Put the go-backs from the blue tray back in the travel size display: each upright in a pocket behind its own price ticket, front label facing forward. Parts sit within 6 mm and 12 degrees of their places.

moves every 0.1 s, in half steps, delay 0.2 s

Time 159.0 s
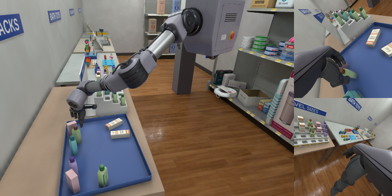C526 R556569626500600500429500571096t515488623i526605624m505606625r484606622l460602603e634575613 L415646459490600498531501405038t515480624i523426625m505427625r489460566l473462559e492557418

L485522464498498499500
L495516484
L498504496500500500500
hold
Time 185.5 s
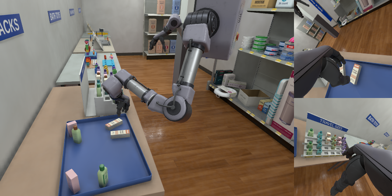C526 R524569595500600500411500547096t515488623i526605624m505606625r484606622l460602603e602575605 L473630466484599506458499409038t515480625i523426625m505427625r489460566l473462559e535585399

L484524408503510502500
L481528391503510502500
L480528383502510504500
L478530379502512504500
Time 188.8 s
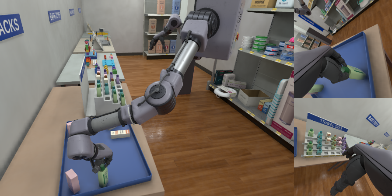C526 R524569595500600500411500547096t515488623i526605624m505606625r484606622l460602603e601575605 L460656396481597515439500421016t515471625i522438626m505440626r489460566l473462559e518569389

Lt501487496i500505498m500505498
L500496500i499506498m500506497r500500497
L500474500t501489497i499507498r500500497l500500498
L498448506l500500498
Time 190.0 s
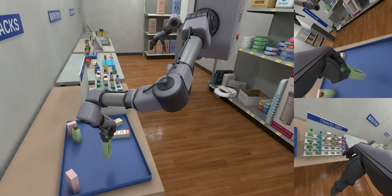C526 R524569595500600500412500547096t515488623i526605624m505606625r484606622l460602603e601575605 L461638426481597512447500415014t515468624i522438625m505440625r488459557l472461552e524558378

L496486629503488500500
L493486630500488500500
L490486627500486500500
L486484629501486498500
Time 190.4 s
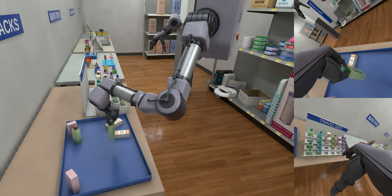C526 R524569595500600500412500547096t515488623i526605624m505606625r484606622l460602603e601575605 L460635458480597511457501410014t515468624i522438625m505440625r488458556l472460551e528581398

L480484630501486498500
L478484630500486500500
L474484628500488500500
L470484627501488498500
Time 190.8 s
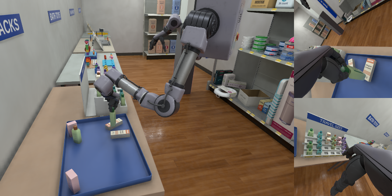C526 R524569595500600500412500547096t515488623i526605624m505606625r484606622l460602603e601575605 L456631487480598509467502406014t515468624i522438625m505440625r488458556l472460551e528595430

L465484624500488500500
L464484622500486500500
L461484623502486501500
L458484621502488501500
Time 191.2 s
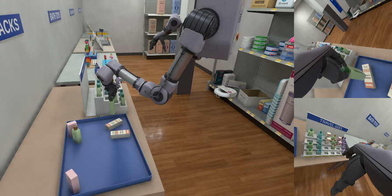C526 R524569595500600500412500547096t515488623i526605624m505606625r484606622l460602603e601575605 L450628511481598508475503403014t515468624i522438625m505440625r488458556l472460551e525594455

L456484622502486501500
L456484619500486500500
L459488612500488500500
L462490594502490501500
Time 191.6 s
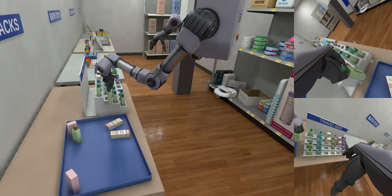C526 R524569595500600500412500547096t515488623i526605624m505606625r484606622l460602603e601575605 L441625538481598507485504401014t515468624i522438625m505440625r488458556l472460551e518584478

L473502567502492501500
L481512543502494501500
L490512520
hold
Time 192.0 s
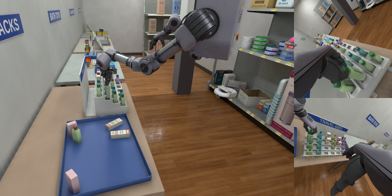C526 R524569595500600500411500547096t515488623i526605624m505606625r484606622l460602603e602575605 L434624557481598505491503400014t515468624i522438625m505440625r488458556l472460551e509569492

hold
hold
L498502499
L498502499
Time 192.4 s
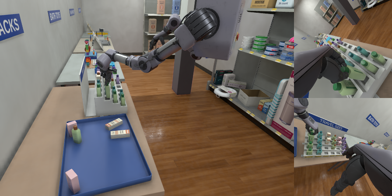C526 R524569595500600500411500547096t515488623i526605624m505606625r484606622l460602603e601575605 L433625559480598505492504400014t515468624i522438625m505440625r488458556l472460551e507566493

L498502496500506503500
L495504494498512506500
L496516495
L498526499
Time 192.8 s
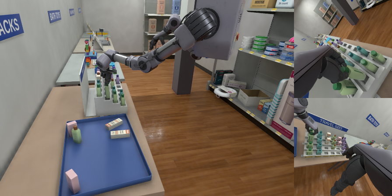C526 R524569595500600500411500547096t515488623i526605624m505606625r484606622l460602603e602575605 L433625558479598506489504401014t515468624i522438625m505440625r488458556l472460551e506567493

L503536500
L500538500
L500524500
hold
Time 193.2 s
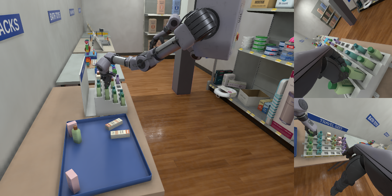C526 R524569595500600500411500547096t515488623i526605624m505606625r484606622l460602603e602575605 L433633558478597506487503401014t515468624i522438625m505440625r488458556l472460551e504564493

L500500500
hold
Lt501491498i500505499m500504499r500499500
L500502500t500497499i500502499m500501499r500499500
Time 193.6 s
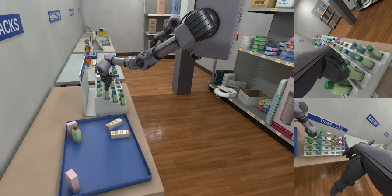C526 R524569595500600500411500547096t515488623i526605624m505606625r484606622l460602603e602575605 L433634558478597506487503401014t515468624i522438625m505440625r488458556l472460551e503563493

L500506500t500501500i500499500m500499500r500501500
L499506502r500501500
L499504502i500499500m500499500
L500502500t500501500i500499500m500499500
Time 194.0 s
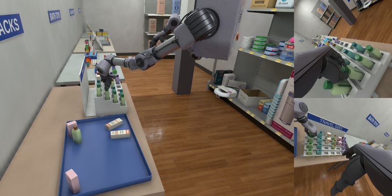C526 R524569595500600500411500547096t515488623i526605624m505606625r484606622l460602603e602575605 L433635558478597506487503401017t515470625i522437625m505438626r488458556l472460551e503563493

L501500498t500503500i500497500m500497500
L501488498t500507500i501494500m500492500r500501503l500501502
L500474497t500509500i501491500m500490500r500501505l500501504
L498464489t500510500i501490500m500489500r500500507l500501505
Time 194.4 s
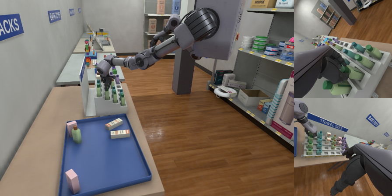C526 R524569595500600500411500547096t515488623i526605624m505606625r484606622l460602603e602575605 L433634558478597506487503401021t515471625i522435625m505436626r488458556l472460551e503563493

L500462470500496500500t500510500i501489500m500490500r500501506l500501505
L499480434500488503500t500511500i501489500m500490500r500501505l500501504
L499504402500484503500t500511500i501489500m500489500
L500518380499480502500t500511500i501490500m500490500r500500502
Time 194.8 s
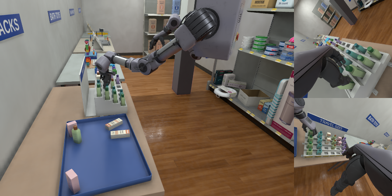C526 R524569595500600500411500547096t515488623i526605624m505606625r484606622l460602603e602575605 L432627553477597506489503401046t515483625i523422626m505422626r489459563l473462557e507569491

L498522376499480502500i501494500
L498524376499480502500
L496524375499480502500
L498524376499480502500
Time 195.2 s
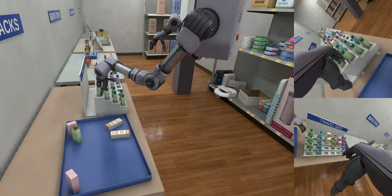C526 R524569595500600500411500547096t515488623i526605624m505606625r484606622l460602603e602574605 L432630527475597502503503400069t514495625i524411626m505411626r489460566l473463559e516584476

L497524380498480503500
L498524379498480503500
L498524376499480502500
L498522376499480502500
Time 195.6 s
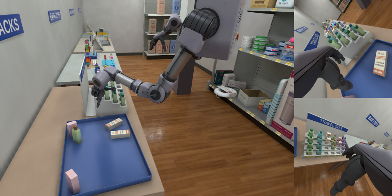C526 R524569595500600500411500547096t515488623i526605624m505606625r484606622l460602603e602574605 L431635500473596497519502402070t514496625i524410626m505411626r489460566l473462559e521593455

L496522378498480503500
L496524378498480503500
L497522380499480502500
L498522376499480502500
